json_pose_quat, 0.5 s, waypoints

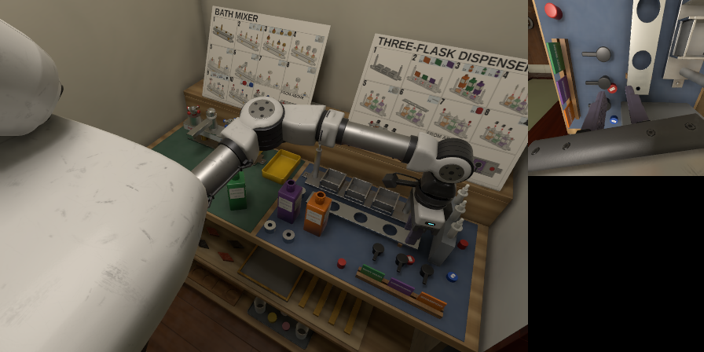R 608 -457 92, 0 0 -100, 99 12 0, 30. Camera 97 -315 676, 66 30 -69, 40 -91 -1
{"arm": {"position": [0.608, -0.457, 0.092], "rotation": [0.001, -0.663, -0.748, 0.000], "gripper": 0.030}}

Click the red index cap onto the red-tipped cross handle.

{"arm": {"position": [0.597, -0.488, 0.089], "rotation": [0.000, -0.653, -0.757, 0.004]}}
